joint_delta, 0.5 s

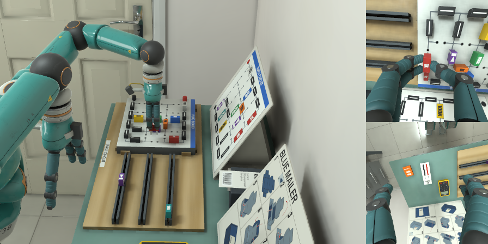R joints 149 71 -74 107 131 -107 -14, 372 -146 305, 0 0 -100, 0 100 0, 126, tips 0 -75 146, 12 74 147, -12 74 147. L joints 108 106 -73 110 -71 89 129, 435 403 111, 1 -5 -100, -15 99 -5, 7, tips 0 12 144, 12 -12 146, -12 -13 146. Torso joints 389. Base. Camera 730 -906 931, -13 84 -52, 99 16 2

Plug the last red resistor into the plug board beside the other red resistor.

L471493486510482462508493t500472484i500524488m500522489 B500500500
